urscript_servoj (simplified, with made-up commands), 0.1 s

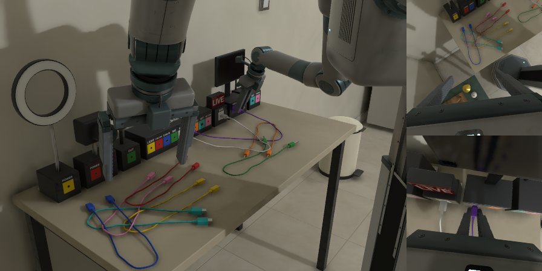R joints -19 29 54 84 36 -74 -11, 257 -802 811, 30 -24 -92, -63 -77 0, 18. L joints -62 136 38 128 79 -34 19, 505 188 1072, 16 -31 -94, -89 -45 0, 128. Torso joints 875. Base. Camera 396 849 1425, 1 -91 -41, -100 -1 0
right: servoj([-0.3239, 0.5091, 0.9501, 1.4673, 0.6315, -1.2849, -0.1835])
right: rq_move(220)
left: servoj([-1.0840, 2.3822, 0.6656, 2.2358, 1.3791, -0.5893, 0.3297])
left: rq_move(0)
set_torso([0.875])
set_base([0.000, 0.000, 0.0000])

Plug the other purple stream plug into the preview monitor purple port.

right: servoj([-0.3024, 0.5220, 0.9420, 1.4386, 0.6300, -1.2605, -0.1913])
right: rq_move(255)
left: servoj([-1.0851, 2.3851, 0.6664, 2.2331, 1.3812, -0.5891, 0.3292])
set_base([0.000, 0.000, 0.0001])
